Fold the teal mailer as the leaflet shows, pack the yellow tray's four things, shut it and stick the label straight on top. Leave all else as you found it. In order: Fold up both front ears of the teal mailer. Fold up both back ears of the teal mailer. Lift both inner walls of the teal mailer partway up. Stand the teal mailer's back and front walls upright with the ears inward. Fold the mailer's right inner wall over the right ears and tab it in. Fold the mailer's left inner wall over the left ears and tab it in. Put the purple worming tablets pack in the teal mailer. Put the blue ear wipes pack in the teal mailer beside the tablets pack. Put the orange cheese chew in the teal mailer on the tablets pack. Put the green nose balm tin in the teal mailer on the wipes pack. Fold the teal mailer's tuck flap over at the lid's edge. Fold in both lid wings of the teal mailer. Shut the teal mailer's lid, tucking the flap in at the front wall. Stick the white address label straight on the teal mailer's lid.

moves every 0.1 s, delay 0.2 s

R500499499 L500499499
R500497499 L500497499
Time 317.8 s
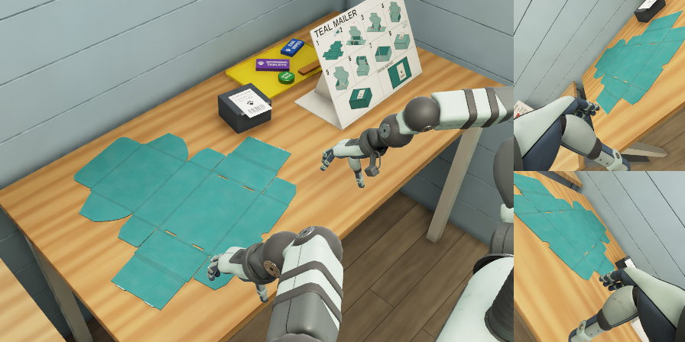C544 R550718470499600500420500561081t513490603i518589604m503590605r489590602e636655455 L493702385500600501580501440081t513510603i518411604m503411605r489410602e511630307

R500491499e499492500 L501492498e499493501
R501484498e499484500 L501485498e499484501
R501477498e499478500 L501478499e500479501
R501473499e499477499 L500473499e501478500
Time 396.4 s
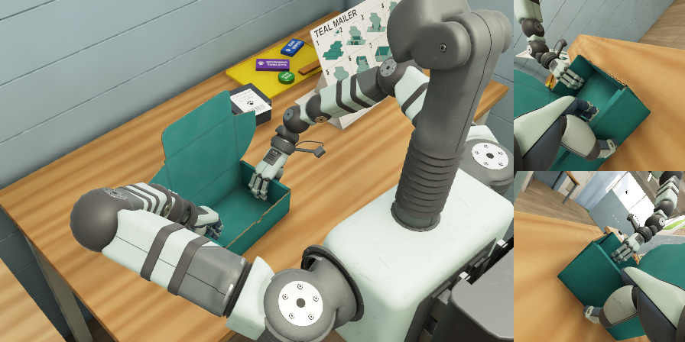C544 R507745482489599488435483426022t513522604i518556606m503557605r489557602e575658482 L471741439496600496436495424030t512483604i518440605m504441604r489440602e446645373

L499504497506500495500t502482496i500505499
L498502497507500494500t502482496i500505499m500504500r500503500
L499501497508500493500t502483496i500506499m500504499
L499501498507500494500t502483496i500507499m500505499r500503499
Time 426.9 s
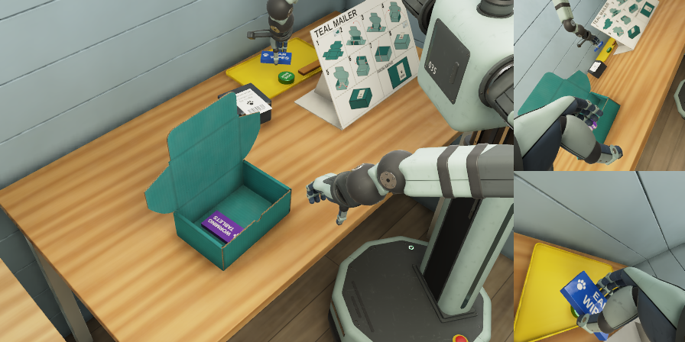C544 R514721598500600500511500599041t513508605i518562605m503562606r489561602e542616575 L537702429498600504546505412055t512494604i518427605m503427605r490427602e599619372

R506496438500474500500
R508497438499470500500e492493467
R507497437499469500500e493495464
R507498438499469499500e493497459
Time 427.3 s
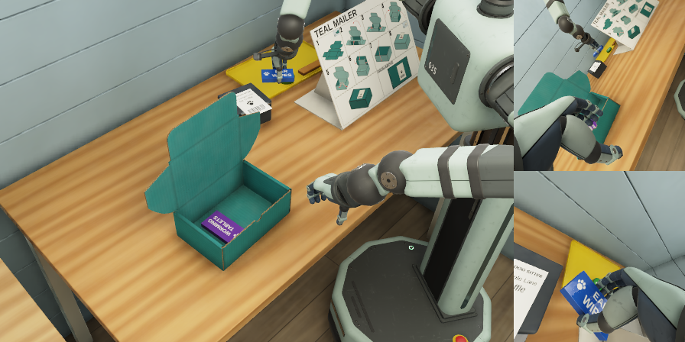C544 R516720570500600501478499598041t513508605i518562605m503562606r489561602e537612560 L538701429498600504546505412055t512494604i518427605m503427605r490427602e599619372

R507498438499469499500e496497455
R507498438499469500500e498499456
R507498439499468500500e501500459
R505498438499466500500t499513499i499494499m501496499r500498499e503499463
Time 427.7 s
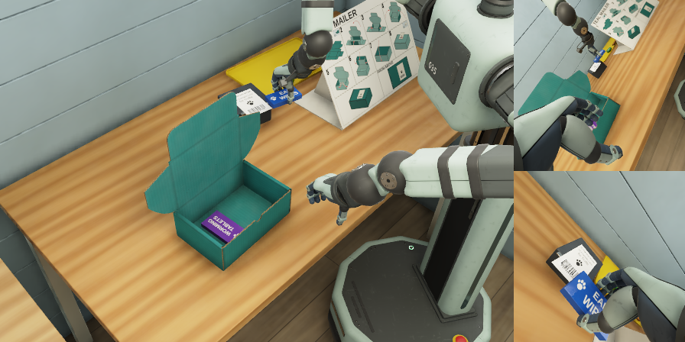C544 R518719540500600501432500574041t513508605i518562605m503562606r489561602e535611541 L537702429498600504546505412055t512494604i518427605m503427605r490427602e599619372

R504498438499464500500e505500468
R503498439500464500500e504500476
R501499438499463500500e504499483
R500499438499462500500e502499491
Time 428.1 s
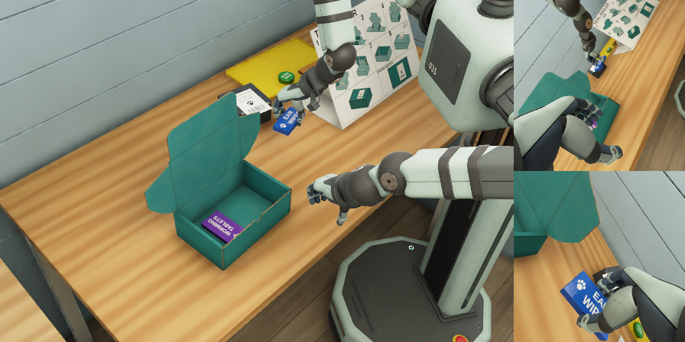C544 R520718516500600501406500535041t513508605i517562605m504562605r489561602e537611527 L538702429498600504546505412055t512494604i518427605m503427605r490427602e599619372

R499498440499462500500
R494499444499464499500
R482500450499466499500
R468500458499468499500
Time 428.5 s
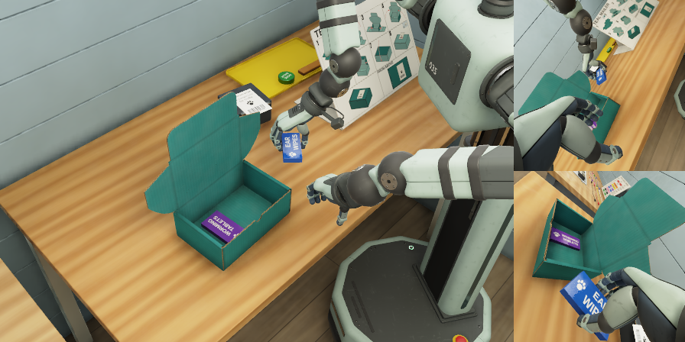C544 R518718489500600501402500480041t513508605i517562605m504562605r489561602e537611525 L538702429498600504546505412055t512494604i518427605m503427605r490427602e599619372

R454499465499469500500
R451503471499472500500
R456509477499476500500
R468521484499483499500
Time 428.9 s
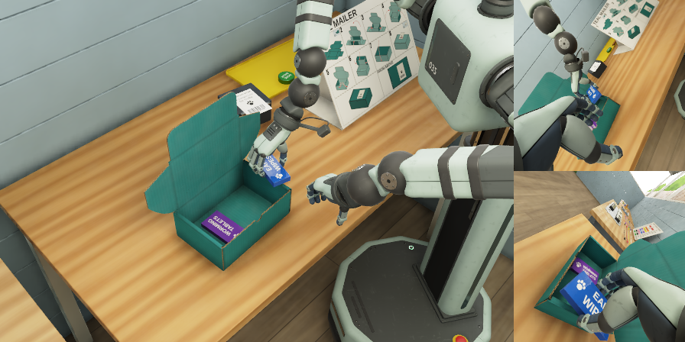C544 R501718472500600501421501439041t513508605i517562605m504562605r489561602e534616531 L537702429498600504546505412055t512494604i518427605m503427605r490427602e599619372

R481535491499490500500
R491546497499495500500
R497550500
R501543502
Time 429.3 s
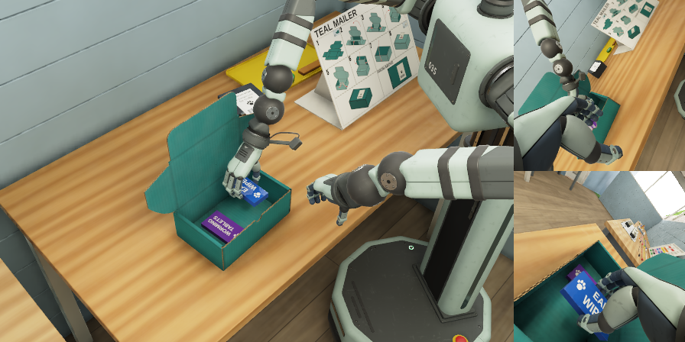C544 R491732467500600501434501425041t513508605i517562605m504562605r489561602e530631527 L538702429498600504546505412055t512494604i518427605m503427605r490427602e599619372

R502529502
R501515502
R501506501
R501501501
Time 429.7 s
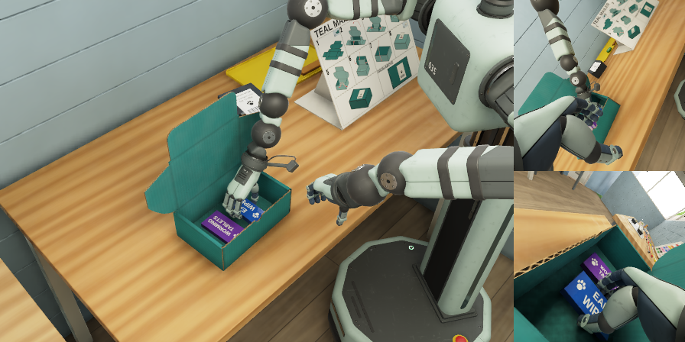C544 R491746467500600500434500425041t513508605i517562605m504562605r489561602e530643525 L537702429498600504546505412055t512494604i518427605m503427605r490427602e599619372

hold
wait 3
R500500503
R500500504
hold
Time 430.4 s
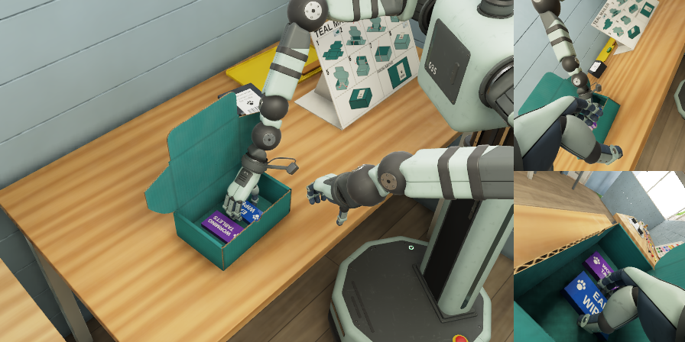C544 R491746467500600500434500425041t513508605i517562605m504562605r489561602e530643525 L538702429498600504546505412055t512494604i518427605m503427605r490427602e599619372

hold
Rt500512499i501494499m500496498r500499500
R501500501t500506500i500497500m500498499
Rt500499500i499500500m500500501r500501500
R501500500i499501500m500501501
R500500500m500501500r500501500
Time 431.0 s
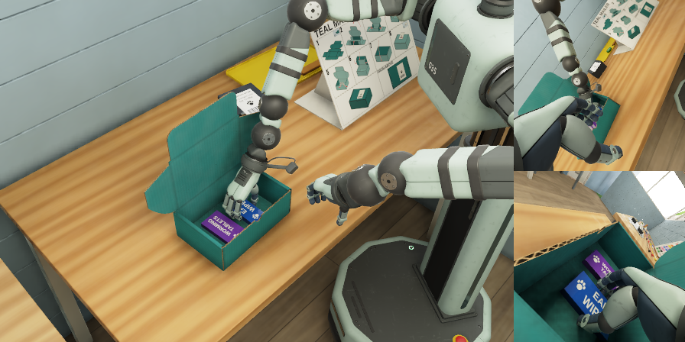C544 R491747468500600500434500425043t513506605i517563605m504562605r489562602e530643525 L538702429498600504546505412055t512494604i518427605m503427605r490427602e599619372

R500500500t499500500i500501500m500502500r500501500
R500495500t500499500i500502500m500503500r500502500
R500472500t500495500i500507500m500508500r500506500
R501447501500501500500t500493500i500512500m500513500r500513500e501458510
R508440503500503500500t500491500i500513500m500514500r500515500e505450512
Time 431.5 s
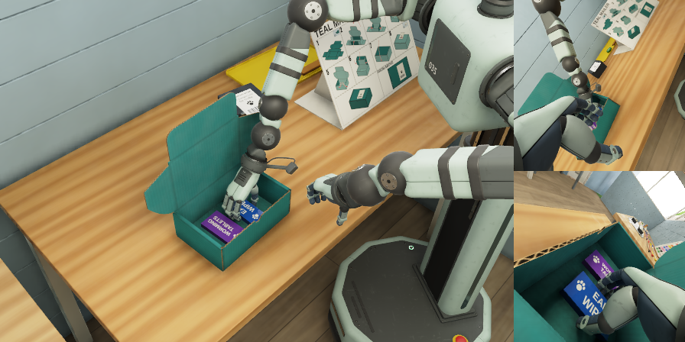C544 R491745467500600500434500425047t513505605i517564605m504564605r489563602e530640525 L537702429498600504546505412055t512494604i518427605m503427605r490427602e599619372

R517446505500506500500t500491500i501513500m500513500r500514500e508454511
R532458508501512500500r500509500
R545471512501518500500t500499500
R550481519501523500500i500501500
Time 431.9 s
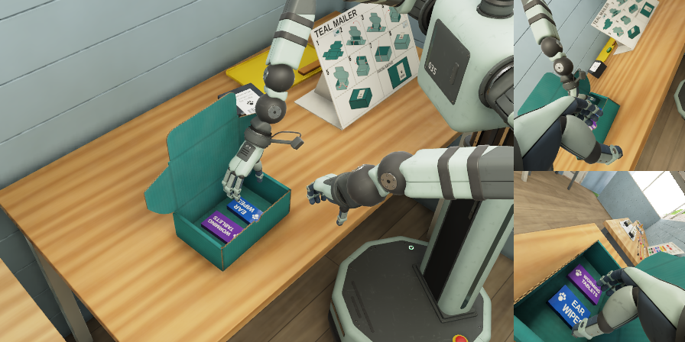C544 R495721468500600500428500430073t513494605i517580606m503580606r489580602e533619530 L538702429498600504546505412055t512494604i518427605m503427605r490427602e599619372

R547487526501527501500t500502500
R536493537500534501500t500502500
R524498548500539500500
R514500556500543500500
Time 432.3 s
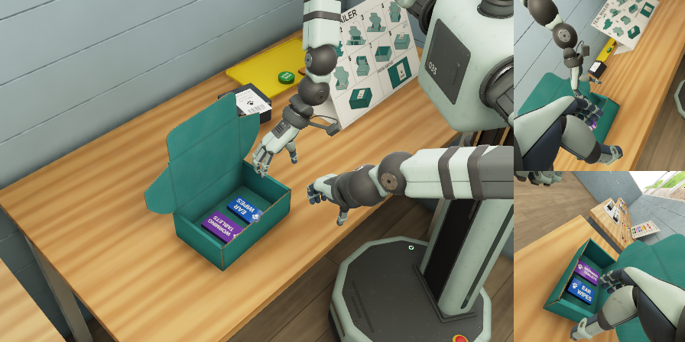C544 R516714477500600500408500461075t513495605i518583606m503582605r489583602e539609524 L538702429498600504546505412055t512494604i518427605m503427605r490427602e599619372

R509502561501546500500
R507503563501547500500e498506498
R507503563501547500500e494507508
R508504564501547500500e491507516
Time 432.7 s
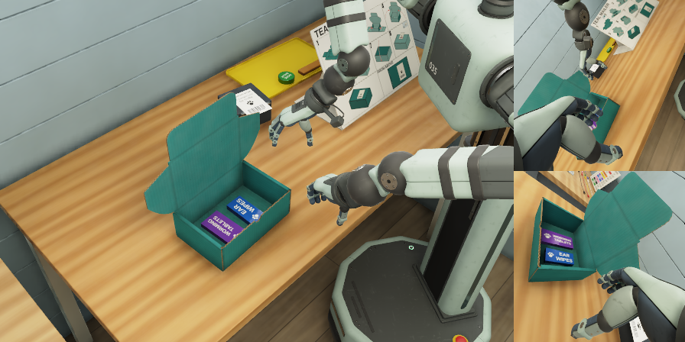C544 R521714501500600500403500523074t513496605i518583606m503582605r489583602e540608520 L538702429498600504546505412055t512494604i518427605m503427605r490427602e599619372

R507504563501546500500e490506524
R505504561501546500500e490506532
R501504559501546500500e491507539
R497504559501547500500
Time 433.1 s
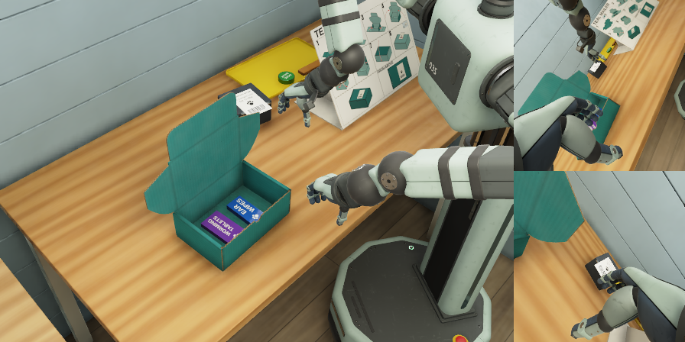C544 R524716527500600500439500580074t513496605i518583606m503582605r489583602e536610531 L538702429498600504546505412055t512494604i518427605m503427605r490427602e599619372

R494505558500546500500
R492505557500546500500
R492505556501546500500
R494506556501546500500e501512532
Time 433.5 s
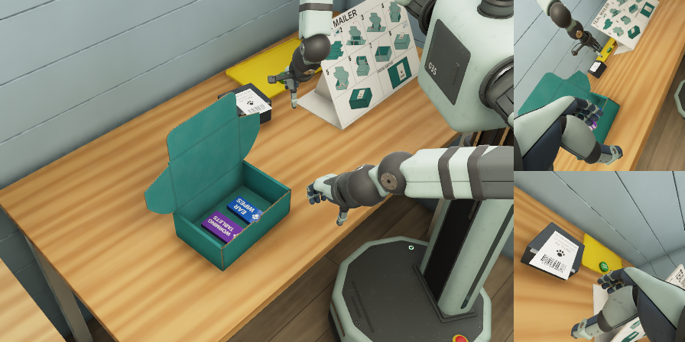C544 R521718555500600500513500599074t513496605i518583606m503582605r489583602e535614550 L538702429498600504546505412055t512494604i518427605m503427605r490427602e599619372

R498506555501546500500e502514530
R506506554501545501500
R515507553500545501500
R522507552500545501500
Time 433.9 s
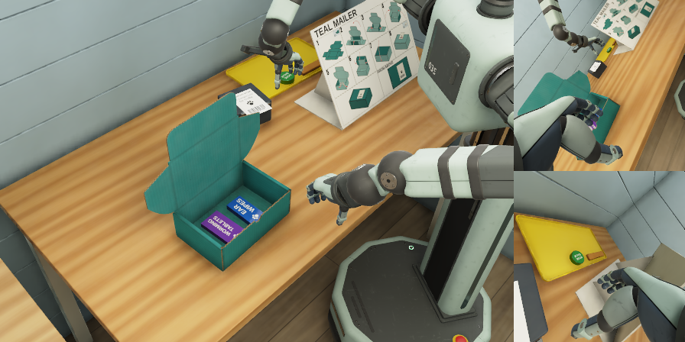C544 R520720576500600500567500574074t513496605i518583606m503582605r489583602e536620566 L537702429498600504546505412055t512494604i518427605m503427605r490427602e600619372

R527507552501545501500
R530508551501545501500
R530508550501545502500
R530508550501546501500e521521531
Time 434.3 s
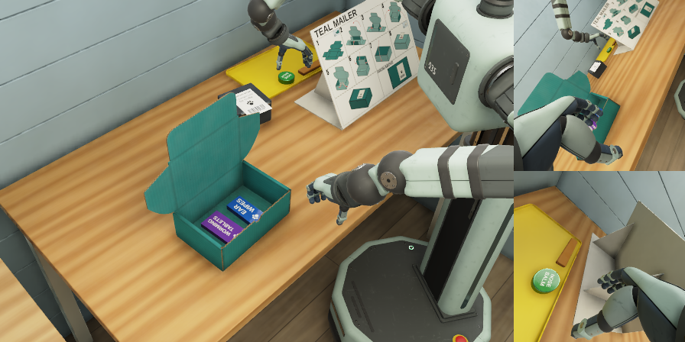C544 R531724602499600501600501507074t513496605i518583606m503582605r489583602e544628585 L538701429498600504546505412055t512494604i518427605m503427605r490427602e600619372

R530508550501546501500
R529509550501545501500
R527509548500542502500
R517508530500526501500
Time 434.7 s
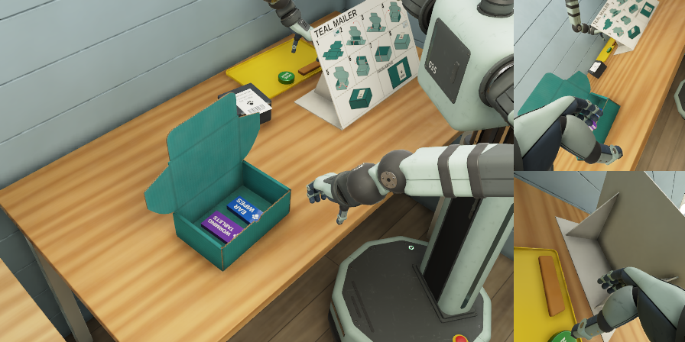C544 R542728621498600502586503449074t513496605i518583606m503582605r489583602e553639597 L537701429498600504546505412055t512494604i518427605m503427605r490427602e599619372

R506507510501509501500
hold
hold
hold
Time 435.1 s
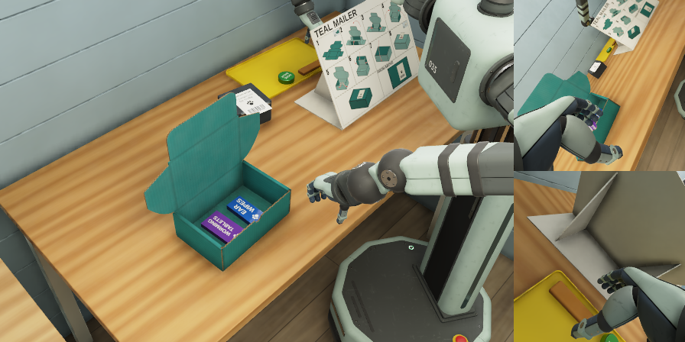C544 R548731633498600503566504425074t513496605i518583606m503582605r489583602e557646600 L538701429498600504546505412055t512494604i518427605m503427605r490427602e599619372

hold
hold
hold
R501499498
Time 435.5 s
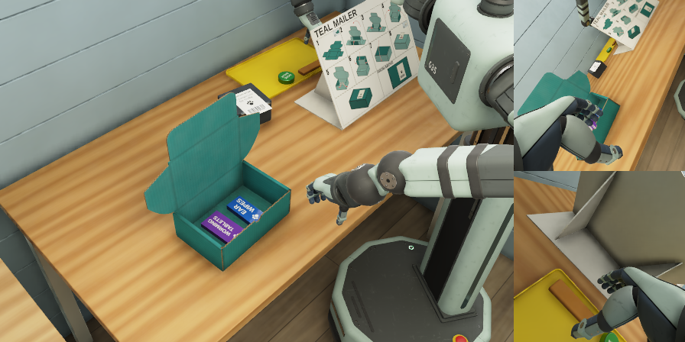C544 R548731632498600503566504425074t513496605i518583606m503582605r489583602e557646600 L537701429498600504546505412055t512494604i518427605m503427605r490427602e599619372

R501499497
R502499497
hold
R501499499
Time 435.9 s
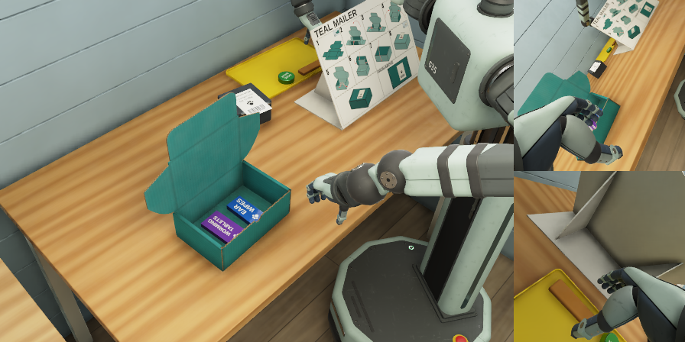C544 R548731632498600503566504425074t513496605i518583606m503582605r489583602e557645601 L537702429498600504546505412055t512494604i518427605m503427605r490427602e599619372

hold
R501504500499500500500t500503500i500498500m500497500r500497500
R501514501499501499500t500506500i500494500m500494500r500494500
R502522502499501499500t500509500i500491500m500491500r500491500
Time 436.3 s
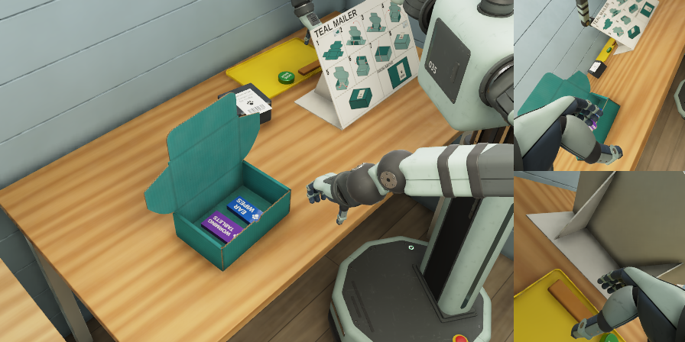C544 R548733632498600502566503425071t513498605i518581606m504581605r489581602e557646600 L537701429498600504546505412055t512494604i518427605m503427605r490427602e599619372

R502524503498501499500t500510500i500490500m500489500r500490500
R502522502t500511500i500489500m500489500r500489500
R502518500t500511500i500489500m500488500r500489500
R502513499t500510500i500489500m500489500r500488500
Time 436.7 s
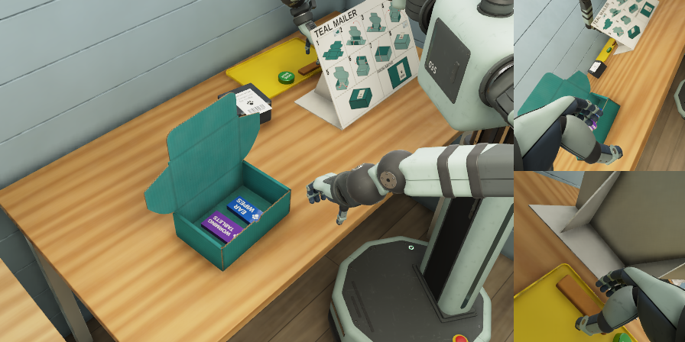C544 R548742633500600500566500425050t513508605i518570606m504570605r489571602e557656599 L537701429498600504546505412055t512494604i518427605m503427605r490427602e599619372

R501507499t500510500i500489500m500488500r500488500
R501503500t500510500i500494500m500494500r500494500
Rt500506500i500494500m500494500r500495500
Rt500502499i500497499m500498499r500499500
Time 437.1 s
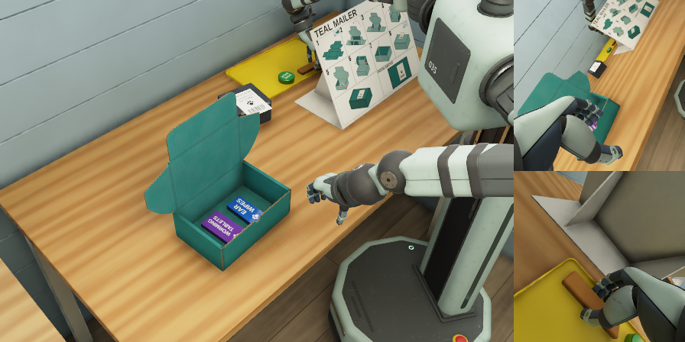C544 R548746633499600500566501425026t513519605i518558606m504558606r489558602e557659599 L537701429498600504546505412055t512494604i518427605m503427605r490427602e599619372

Rt500508497i500493498m500496498r501497499
Rt501515495i500491497m500495498r501497499
R501490499t501517495
R500472497500499500500t501518496i499491498m500495499
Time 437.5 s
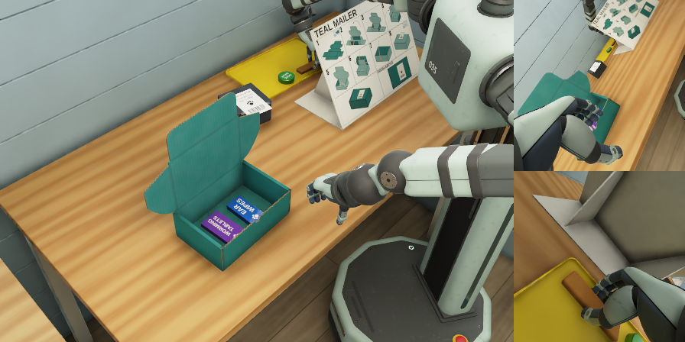C544 R548746633499600500566501425024t513519604i518556605m503556605r490556602e557660599 L537702429498600504546505412055t512494604i518427605m503427605r490427602e599619372

R496461489500493500500t501517496
R489464476500481500500
R483472463500469499500i500489497
R478479452500459499500
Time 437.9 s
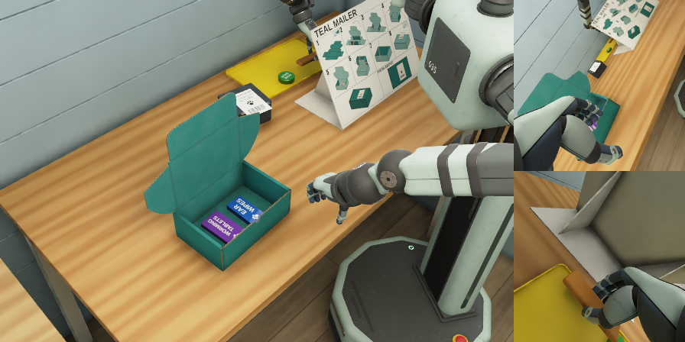C544 R546734628499600500575501433024t514520604i517557606m503556605r490556602e554646598 L538701429498600504546505412055t512494604i518427605m503427605r490427602e599619372

R475484446500454500500
R474486444499453500500
R475487445499453499500e475471459
R475488445500454500500e475474453
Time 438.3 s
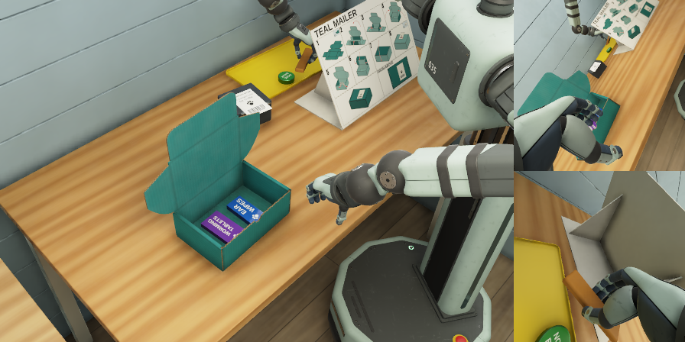C544 R535727607499600500600501491024t514520604i518556606m503556605r490556602e546630588 L537702429498600504546505412055t512494604i518427605m503427605r490427602e599619372

R476488444500454500500
R478488444499454500500
R483490443499454500500
R492492442499455500500
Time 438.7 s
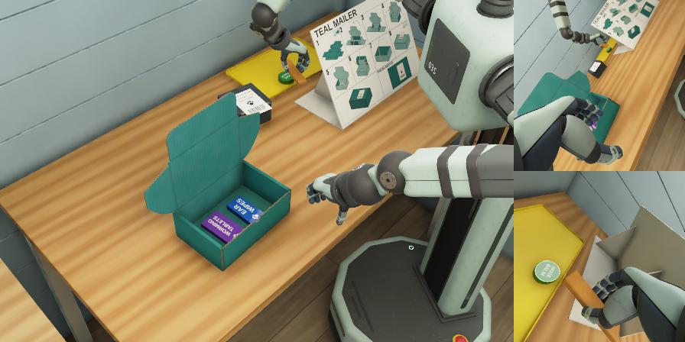C544 R524722583500600500582500557024t514520604i518556606m503556605r490556602e537619568 L537702429498600504546505412055t512494604i518427605m503427605r490427602e599619372

R499493440499455500500
R504493438499455500500
R506494438499455500500t499516496
R506495438499455500500
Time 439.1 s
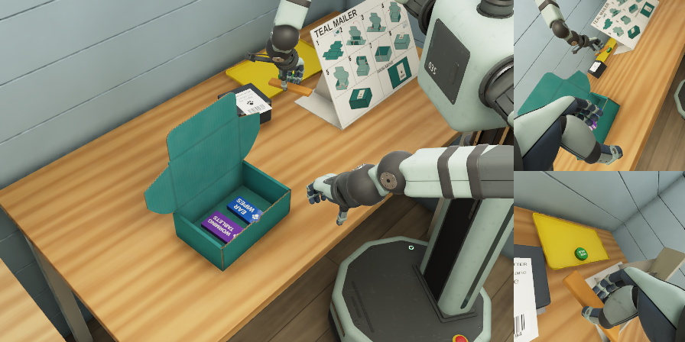C544 R522719553500600500519500598024t514520604i518556606m503556605r490556602e535612546 L538702429498600504546505412055t512494604i518427605m503427605r490427602e599619372

R502496438499455500500
R497498438499456500500
R492499440499457500500e512501459
R487501440499457500500e511502467
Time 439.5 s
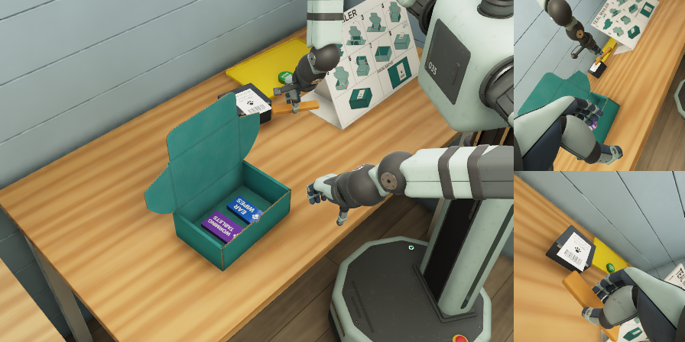C544 R522717529500600500462501592024t513520604i518556605m503556605r490556602e539609523 L538702429498600504546505412055t512494604i518427605m503427605r490427602e599619372

R484502440499458500500e510503473
R484502439499459500500e509502479
R483501440499459500500
R482500440499458500500e498506499
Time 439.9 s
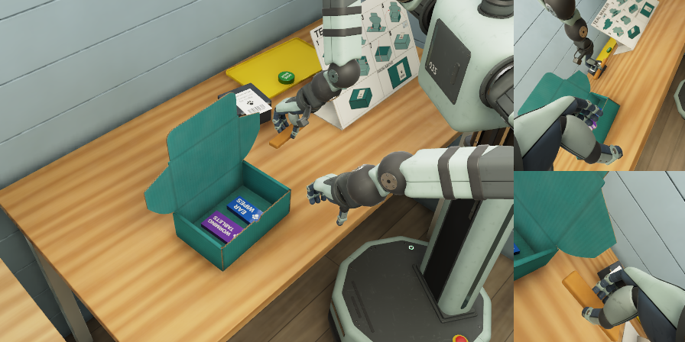C544 R515718499501600500411501545024t513520604i518556605m503556605r490556602e544609510 L538702429498600504546505412055t512494604i518427605m503427605r490427602e599619372

R478500444499459500500e491508509
R471500449498460500500
R463499454498461500500
R456498458499462500500
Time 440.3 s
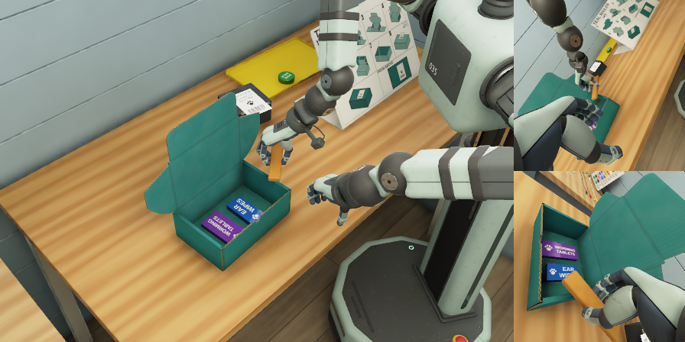C544 R504718474500600500401500485024t513520604i518556605m503556605r490556602e542612512 L538702429498600504546505412055t512494604i518427605m503427605r490427602e599619372

R454499461499463500500
R454501464498465499500
R461510471498471499500
R473523482499480500500
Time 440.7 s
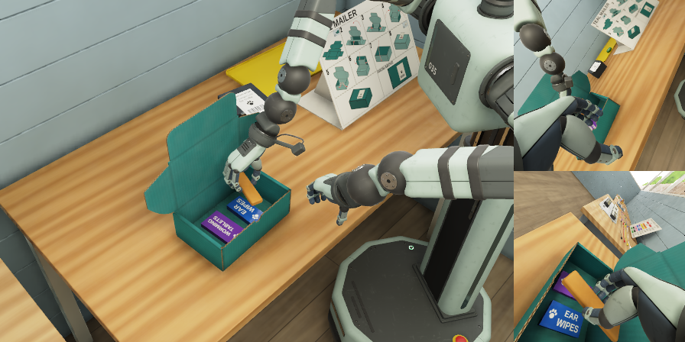C544 R487718459500600500419500441024t513520604i518556605m503556605r490556602e537620514 L538702429498600504546505412055t512494604i518427605m503427605r490427602e599619372

R485537491499488500500
R494546498
R500544501t501517495i499491497m501495498r499498499
R501532503
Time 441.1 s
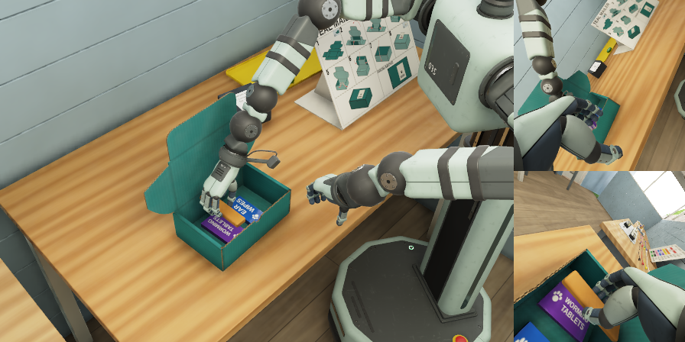C544 R479735452501600500433500425024t513520604i518556605m503556605r490556602e534640511 L537702429498600504546505412055t512494604i518427605m503427605r490427602e600619372

R501518502
R501507502
hold
hold
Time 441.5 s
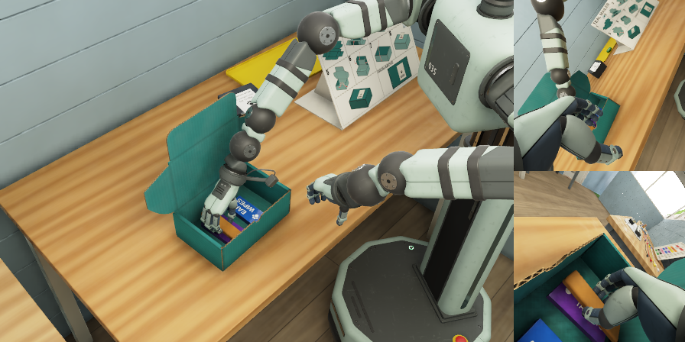C544 R479742452500600499433500426024t513520604i517556605m504556605r489556602e535649510 L538702429498600504546505412055t512494604i518427605m503427605r490427602e600619372

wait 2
R501498502
R501498503
hold
R501499502
hold
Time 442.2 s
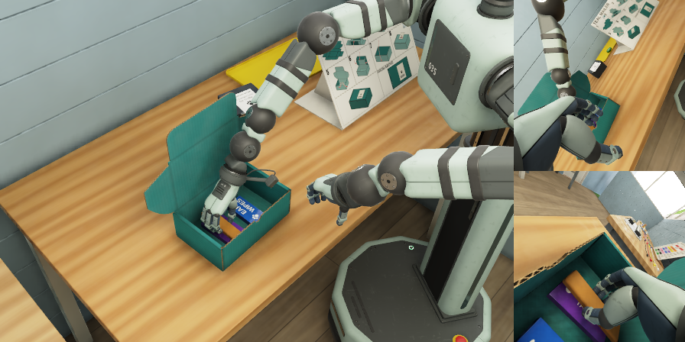C544 R479742453500600499433500426024t513520604i517556605m504556605r489556602e535649510 L538702429498600504546505412055t512494604i518427605m503427605r490427602e599619372

hold
Rt500511498i500493499m500496499r500499500
R501500502t500503500i500498500m500499500r500499500
Rt500499500i500501500m500501500r500501500
R502499502
Rt500500499i500501500m500501500r500502500
